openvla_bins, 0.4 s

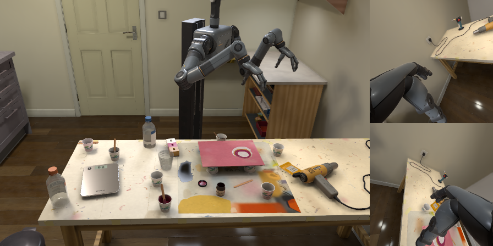R 373 -206 1611, -1 88 48, 85 26 -46, 96, tips 17 -13 122, 29 106 123, 6 107 125, -18 107 121. L 657 -362 1928, -1 88 48, -85 -26 46, 96, tips 17 13 122, 29 -106 123, 6 -107 125, -18 -107 121. Base. Camera 1683, 1 -88 -48

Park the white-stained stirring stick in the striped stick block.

127 128 128 128 128 128 255 128 128 128 128 128 128 128 128 128 128 128 128 127 128 128 128 128 128 255 128 128 128 128 128 128 128 128 128 128 128 128 173 125 99
